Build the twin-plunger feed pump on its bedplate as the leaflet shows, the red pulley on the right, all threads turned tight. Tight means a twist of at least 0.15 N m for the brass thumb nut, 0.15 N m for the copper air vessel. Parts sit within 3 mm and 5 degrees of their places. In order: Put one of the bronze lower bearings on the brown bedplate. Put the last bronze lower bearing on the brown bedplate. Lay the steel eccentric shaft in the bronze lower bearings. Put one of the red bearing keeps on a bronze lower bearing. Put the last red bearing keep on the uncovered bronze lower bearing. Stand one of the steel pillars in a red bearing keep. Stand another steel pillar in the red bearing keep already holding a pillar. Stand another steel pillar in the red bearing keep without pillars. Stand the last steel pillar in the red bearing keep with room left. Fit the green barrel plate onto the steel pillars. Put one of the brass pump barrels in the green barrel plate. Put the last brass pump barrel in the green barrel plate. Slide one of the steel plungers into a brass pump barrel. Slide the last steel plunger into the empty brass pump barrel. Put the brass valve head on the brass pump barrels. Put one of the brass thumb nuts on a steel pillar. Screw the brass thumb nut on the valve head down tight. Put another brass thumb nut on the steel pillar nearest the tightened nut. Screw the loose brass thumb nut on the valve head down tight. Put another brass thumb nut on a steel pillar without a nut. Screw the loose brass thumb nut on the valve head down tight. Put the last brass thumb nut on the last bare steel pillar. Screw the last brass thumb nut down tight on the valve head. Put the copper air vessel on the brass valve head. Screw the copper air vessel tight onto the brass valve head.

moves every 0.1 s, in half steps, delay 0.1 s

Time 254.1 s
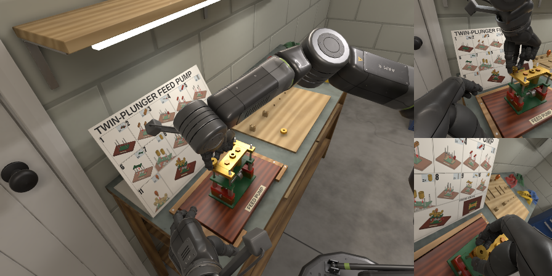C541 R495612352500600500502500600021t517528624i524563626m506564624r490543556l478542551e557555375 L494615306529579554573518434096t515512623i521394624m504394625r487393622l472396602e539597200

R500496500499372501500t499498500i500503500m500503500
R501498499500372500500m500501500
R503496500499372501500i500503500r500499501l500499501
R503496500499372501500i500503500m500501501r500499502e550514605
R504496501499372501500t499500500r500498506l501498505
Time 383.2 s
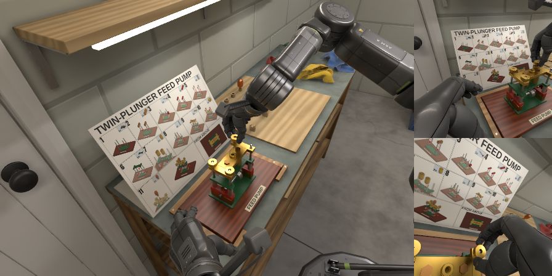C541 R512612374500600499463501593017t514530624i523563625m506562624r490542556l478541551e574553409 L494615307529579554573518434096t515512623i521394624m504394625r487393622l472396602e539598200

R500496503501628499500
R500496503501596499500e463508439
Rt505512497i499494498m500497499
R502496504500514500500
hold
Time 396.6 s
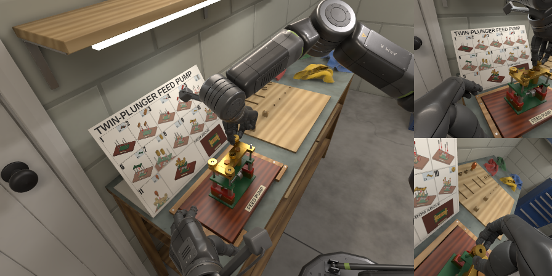C541 R511612374500600500546500589017t516530624i524563625m506562624r490543556l478542551e565549391 L494615307529579554573518434096t515512623i521394624m504394625r487393622l472396602e539598200

Rt500499500i500501500m500501500
Rt500499500
Rt500499500i500502500m500502500
Rt500498500i500503500m500502500
R501498501i500502500m500502500
hold
R501498501500494500500t500499500i500501500m500501500r500498502l500499502
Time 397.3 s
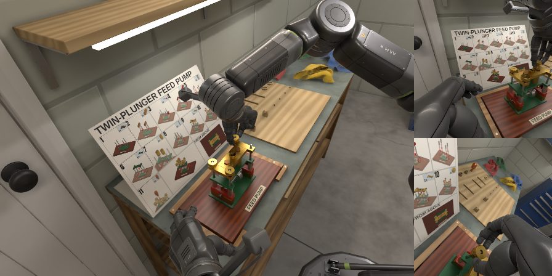C541 R511612374500600500546500589023t515527624i524566625m506565624r490543556l478542551e565549391 L494615307529579554573518434096t515512623i521394624m504394625r487393622l472396602e539598200

R503498500500458500500t500499500m500502500r500499504l500499503
R501498501500414500500m500502501r500498507l501498506e535472535
R504496501500384500500t500499500i500501500m500502501l501499503
R504496501500374500500r500500504
R503498500500374500500t500499500r500500502l500500502e564494584
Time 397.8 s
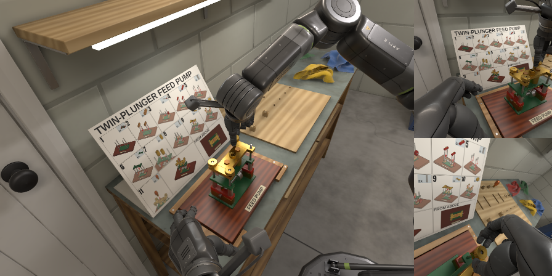C541 R511612374500600500491500600026t515526624i524568625m506568625r490541563l479540556e573544401 L494615306529579554573518434096t515512623i521394624m504394625r487393622l472396602e539597200

R501498501499374501500r500500502
R501498501499374501500e575520593
R504498501499374501500r500499501l500500502
R504498501500380500500r500499501
R503498503500386500500e558552570
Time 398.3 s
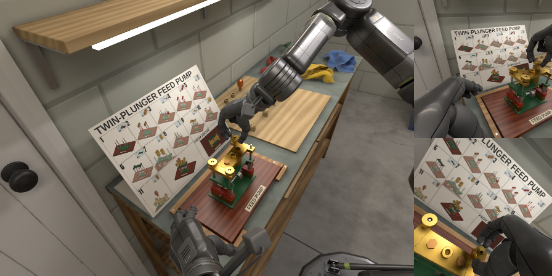C541 R511612374500600500409500542027t515526624i524568625m506568625r490541565l478540558e590550422 L494615307529579554573518434096t515512623i521394624m504394625r487393622l472396602e539597200

R501498501499394501500l501499501
R500498503499402501500
R501498501497406500500
R500498500497406500500e495568523
R500498500497404500500e474588514 Le500502500
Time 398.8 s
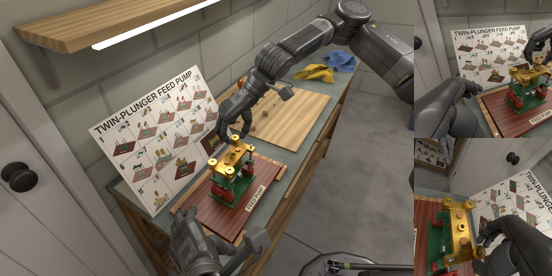C541 R511612374500600501409500459027t515526624i524568625m506568625r490540566l479539560e596563431 L494615307529579554573518434096t515512623i521394624m504394625r487393622l472396602e539597200

R500500503500398500500e453602501
R503500503500390500500e434588480
R503500500500380500500
R503498500500374500500
R503496497500390500500
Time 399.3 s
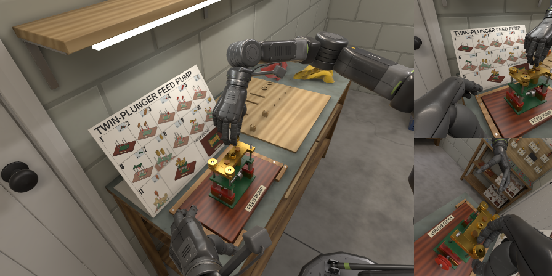C541 R511612375500600500466500406027t515526624i524568625m506568625r490540566l479539560e585579429 L494615307529579554573518434096t515512623i521394624m504394625r487393622l472396602e539598200

R503498497500432500500
hold
R503498503501496499500
hold
hold
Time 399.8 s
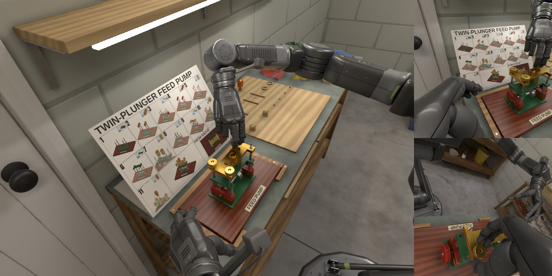C541 R511612374500600500515500401027t515526624i524568625m506568625r490540566l479539560e575581421 L494615307529579554573518434096t515512623i521394624m504394625r487393622l472396602e539598200

Rt500501500m500498500e503492500
R503498500t500504500i500497500m500495500
hold
R503498500500508500500t500504500i500497500
R501498501501546501500t500499500i500497500
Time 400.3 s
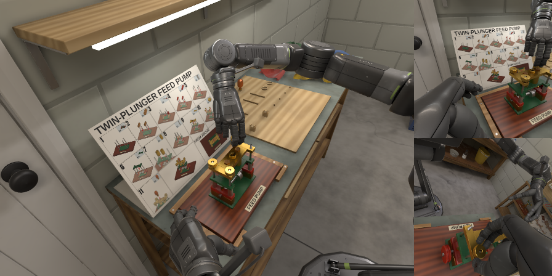C541 R511612374500600500515500401021t515528624i524565625m506564625r490540566l479539560e575580421 L494615307529579554573518434096t515512623i521394624m504394625r487393622l472396602e539598200

R503498500501590501500t500505499i500499500m500497499l500500499
R504498501499616501500t501512497i499497499m500495498r500500497l500500497e580486560
R503496500499622501500t502516495i499495498m500493497
R503496500499616501500i499494498r500500497l501500497e565454533
R503496497499608501500t503514496i499492498m499491497r500500497l501501498
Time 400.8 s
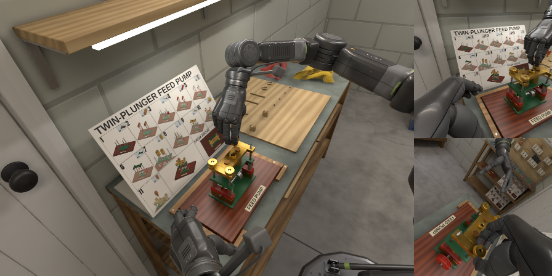C541 R511612375501600501442501418017t514531624i524564625m506562625r490540563l479539557e591575432 L494615307529579554573518434096t515512623i521394624m504394625r487393622l472396602e539598200

R503496497499602501500l501501498
R501496496499602501500t503514496r500500497l500500498
R500496497500602503500i499494498m500494497r500500497l500500498e491448481
R500496497501606501500
R500496497501612501500t503513496m501495498r500501498l500501498e454444455
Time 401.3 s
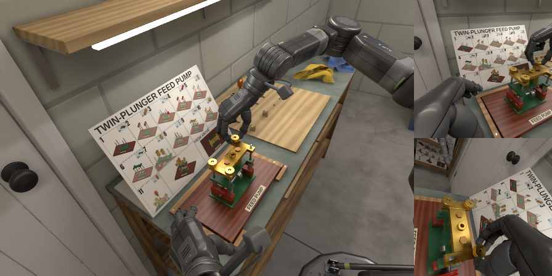C541 R511612375500600500401500490016t514531624i524563625m505561624r490540559l479540554e593564430 L494615307529579554573518434096t515512623i521394624m504394625r487393622l472396602e539598200

R500496497500618500500i499495499
R500496497501624501500r500501498l500501498e425450422
R499496499501628501500r499501499
R499496499503628500500
R499498499501628499500t505512497i499496499m499495498r500502499l500501500e428466398
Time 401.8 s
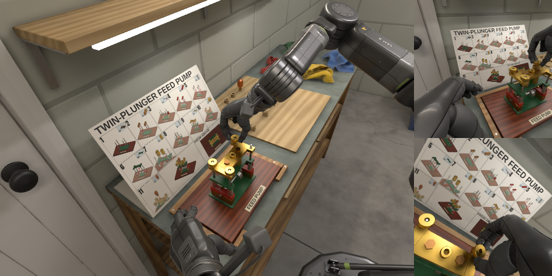C541 R512612374500600499437500578016t513530624i524563625m507561625r490541557l478541551e577555414 L494615307529579554573518434096t515512623i521394624m504394625r487393622l472396602e539598200

R499498499501628499500m499496498e444442383
R500496500503628500500i499497499e457438379
R499496501503628500500t505511497m500496499e459472397
R499496501501596501500t504512497i499495499r499501500
R500496503500550500500
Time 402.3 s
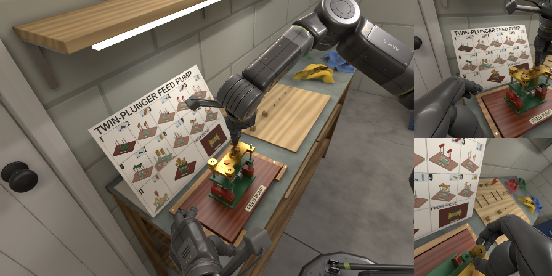C541 R511612374500600500535500594017t514531624i523564625m506562625r490543556l478542551e566547391 L494615306529579554573518434096t515512623i521394624m504394625r487393622l472396602e539598200

Rt504511497i499494498m500494497
hold
Rt504510497i500495498m500496498
Rt503506498i500497499m500497499
Rt500502500i500499500m500499500
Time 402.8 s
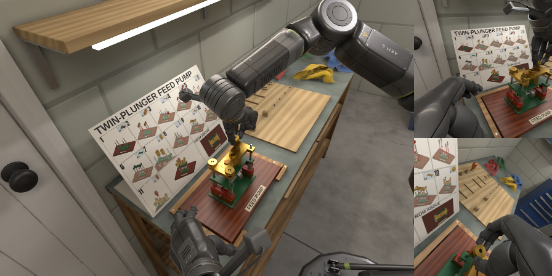C541 R511612374500600500545500589018t514530624i524564625m505562625r490543556l478542551e565548390 L494615307529579554573518434096t515512623i521394624m504394625r487393622l472396602e539598200

Rt500499500i499501500m500501500
Rt500499500i499501500m500502500
Rt500498500i500502500m500502500
Rt500498500i500503500m500502500
Rt501498500i500502500m500502500
hold
R503498500500486500500m500503500r500499502l500499501
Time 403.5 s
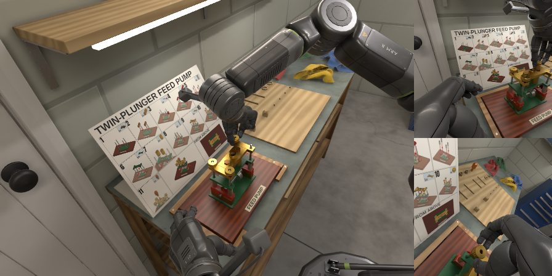C541 R511612374500600500545500589024t514527624i523567625m505565625r490543556l478542551e565547390 L494615307529579554573518434096t515512623i521394624m504394625r487393622l472396602e539598200

R501498501500446500500r500498506l501497503e521482519
R501498501500404500500t501499500i501501500m501502500r500499504l500499503
R503498503500378500500r501497504l501499505
R504498501499374501500r500498504e561482575
R504498501499374501500r500499505l501499504
